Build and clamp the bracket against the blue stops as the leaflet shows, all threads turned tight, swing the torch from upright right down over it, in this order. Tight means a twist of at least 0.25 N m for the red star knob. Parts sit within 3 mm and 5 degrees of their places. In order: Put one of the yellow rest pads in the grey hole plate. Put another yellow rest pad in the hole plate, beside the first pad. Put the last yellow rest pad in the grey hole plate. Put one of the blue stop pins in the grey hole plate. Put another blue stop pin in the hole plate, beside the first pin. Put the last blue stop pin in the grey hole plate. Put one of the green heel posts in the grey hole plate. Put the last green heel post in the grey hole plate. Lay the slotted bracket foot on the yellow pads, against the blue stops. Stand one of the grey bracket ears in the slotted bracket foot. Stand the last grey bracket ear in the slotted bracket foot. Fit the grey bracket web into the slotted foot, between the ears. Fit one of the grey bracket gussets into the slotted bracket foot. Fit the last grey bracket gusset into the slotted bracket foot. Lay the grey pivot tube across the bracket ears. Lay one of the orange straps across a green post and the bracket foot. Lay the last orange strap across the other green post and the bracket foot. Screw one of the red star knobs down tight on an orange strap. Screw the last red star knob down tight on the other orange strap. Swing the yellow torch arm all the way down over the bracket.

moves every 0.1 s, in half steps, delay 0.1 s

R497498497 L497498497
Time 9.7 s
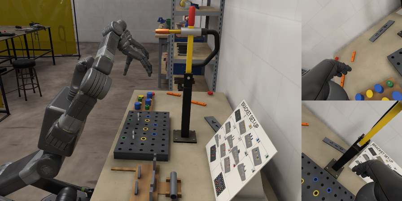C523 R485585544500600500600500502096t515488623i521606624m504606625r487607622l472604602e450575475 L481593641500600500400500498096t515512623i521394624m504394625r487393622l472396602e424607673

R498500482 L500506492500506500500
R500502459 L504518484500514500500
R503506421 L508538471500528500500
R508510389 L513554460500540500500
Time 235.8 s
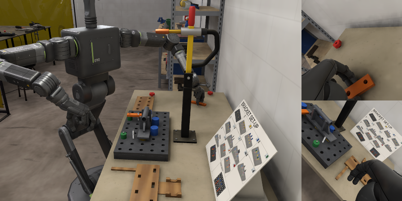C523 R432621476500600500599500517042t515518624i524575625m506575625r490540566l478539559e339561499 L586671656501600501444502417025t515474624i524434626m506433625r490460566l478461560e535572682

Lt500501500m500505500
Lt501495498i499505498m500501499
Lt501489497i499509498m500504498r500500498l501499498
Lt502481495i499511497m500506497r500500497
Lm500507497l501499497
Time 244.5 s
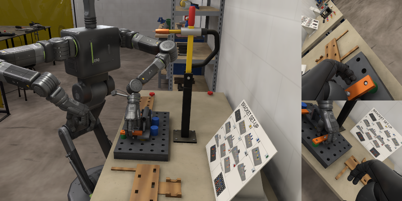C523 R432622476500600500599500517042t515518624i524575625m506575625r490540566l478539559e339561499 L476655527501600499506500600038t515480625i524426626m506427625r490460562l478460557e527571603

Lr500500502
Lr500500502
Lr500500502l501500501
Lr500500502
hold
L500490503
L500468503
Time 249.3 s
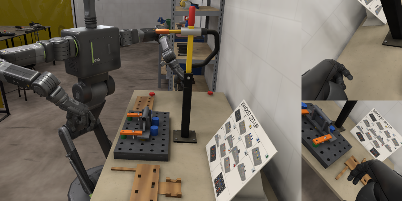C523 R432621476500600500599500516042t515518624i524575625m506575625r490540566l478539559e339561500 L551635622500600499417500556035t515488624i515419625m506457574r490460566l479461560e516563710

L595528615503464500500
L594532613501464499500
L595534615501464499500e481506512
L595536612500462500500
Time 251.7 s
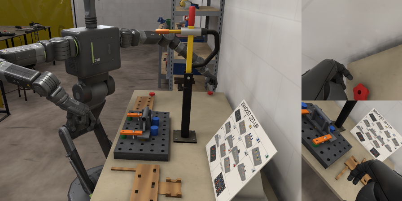C523 R432621476500600500599500516042t515518624i524575625m506575625r490540566l478539559e339561499 L614661701500600499404500474035t515488624i515419625m506457574r490460566l479461560e526568699

L500516500503500500500
L500532500
L501542499
L501538499t500496500i500503500
L501524499t500494500i500505500
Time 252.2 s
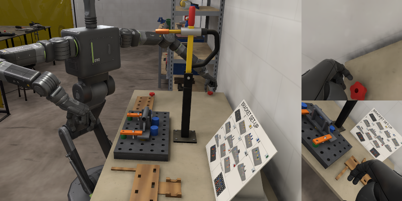C523 R432621476500600500599500517042t515518624i524575625m506575625r490540566l478539559e339561499 L614667701500600500404500474035t515488624i515419625m506457574r490460566l479461560e528572694

Lt500494500
L500500500t500495500i500505500
Lt500496500i500505500
Lt500496500i500505500
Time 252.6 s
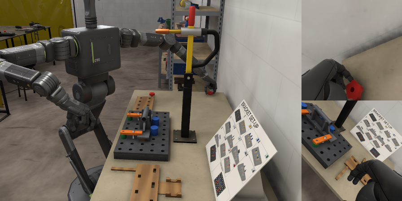C523 R432621476500600500599500517042t515518624i524575625m506575625r490540566l478539559e339561499 L614670701500600500404500474026t515482624i515424625m506457574r490460566l479461560e529574693

Lt500496500i500505500
Lt500496500i500505500
Lt500499500i500505500
Lt500497499i500503499
Lt501492498i501507498m500500498r500500498l500500498
Lt501487497i501510497m500500497r500500497l501500497
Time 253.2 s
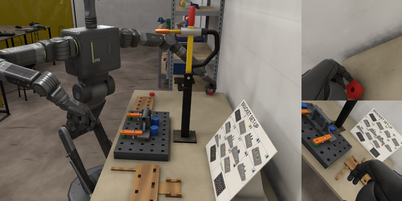C523 R432621476500600500599500517042t515518624i524575625m506575625r490540566l478539559e339561499 L614670701500600500404500474020t515479624i515430625m506457574r490460566l479461560e529574693

L499494499t501488498m500500497
L496476493i501511498m500500497r500500497l501499497
L488454483500502500500m500500497r500500497
L465446456500510500500m500500497l500500498
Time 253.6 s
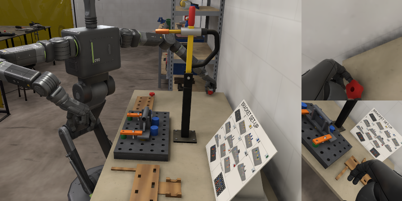C523 R432621476500600500599500517042t515518624i524575625m506575625r490540566l478539559e339561499 L614667701500600500404500474019t515477624i515430625m506457570r490460562l479460556e528573694

L440450427500518500500m500500497r500500497l500500498
L421454400500524500500
L416454391500526500500m500500497r500499497l500499498
L412452384500528500500
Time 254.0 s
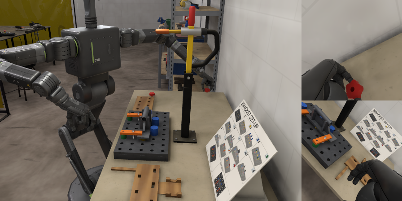C523 R432621476500600500599500517042t515518624i524575625m506575625r490540566l478539559e339561499 L601657684500600501401500487019t515477624i515430625m506457567r490460559l479460553e518564708

L412454386499528501500m500500497r500499498l500499498
L410454385499528501500
L411456388500526503500
L410458385500526503500t500489498m500499499r500499499l500499499
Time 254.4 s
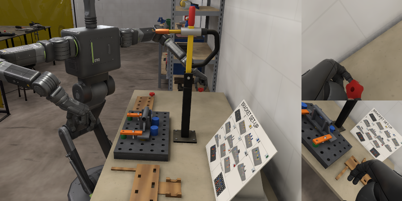C523 R432621476500600500599500517042t515518624i524575625m506575625r490540566l478539559e339561499 L585648663501600501400501504019t515477624i515430625m506457564r490459557l478459552e512562714

L410458385500528503500
L412460386499528501500
L410462385499528501500m500499499r499499499
L410466385501528501500
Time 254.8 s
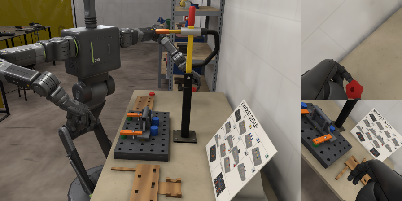C523 R432621476500600500599500517042t515518624i524575625m506575625r490540566l478539559e339561499 L568641641501600500402501522019t515477624i515430625m506455563r490458556l478458551e513562713

L410468385501528501500
L409468384499528501500
L409472384499528501500
L409474384499528501500e564502418
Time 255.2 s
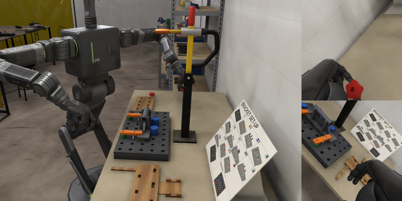C523 R432621476500600500599500517042t515518624i524575625m506575625r490540566l478539559e339561499 L554636622501600500407500537019t515477624i515430625m506455562r490458556l478458551e519563708

L408478382501528501500
L412480384500528500500
L409484384501528501500
L409486384499528501500e554506367
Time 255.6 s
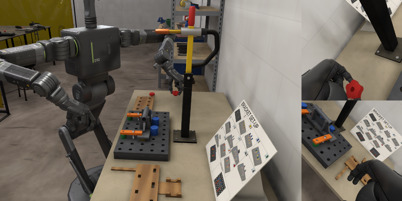C523 R432621476500600500599500517042t515518624i524575625m506575625r490540566l478539559e339561499 L535631597501600501417500555019t515477624i515430625m506455562r490458556l478458551e535564685

L409488384499528501500e544506357
L409492384499528501500e533506352
L409494384500528500500e520506345
L408498385500528500500e507508347
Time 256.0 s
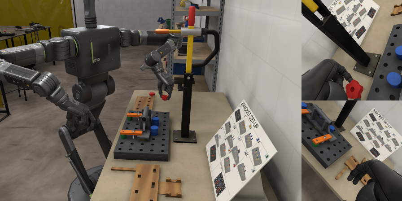C523 R432621476500600500599500516042t515518624i524575625m506575625r490540566l478539559e339561499 L520630577500600500426500568019t515477624i515430625m506455562r490458556l478458551e541565665

L408498385499528501500e491506349
L409500387499528501500
L409498387499528501500
L408498385499528501500e457508365
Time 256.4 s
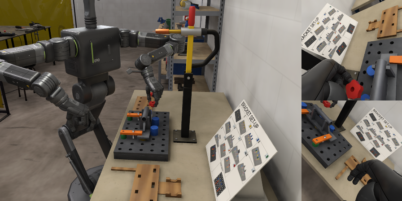C523 R432622476500600500599500516042t515518624i524575625m506575625r490540566l478539559e339562499 L500630552500600501442499581019t515477624i515430625m506455562r490458556l478458551e540567630

L411500388500528500500e451508377
L418512398497526500500e446514391
L430532414497522500500e448526412
L450552439497514500500
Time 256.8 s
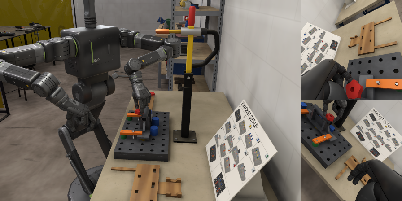C523 R432622476500600500599500516042t515518624i524575625m506575625r490540566l478539559e339561499 L485633532500600501456499590019t515477624i515430625m506455562r490458556l478458551e530569608

L469564463499510501500
L487566485
L497560497
L500538503
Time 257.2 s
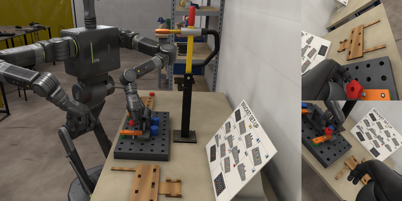C523 R432622476500600500599500516042t515518624i524575625m506575625r490540566l478539559e339562499 L480643526499600501460499592019t515477624i515430625m506455562r490458556l478458551e526575604

L502518504499500499500
Lt502489498r500499500
L500498503
hold
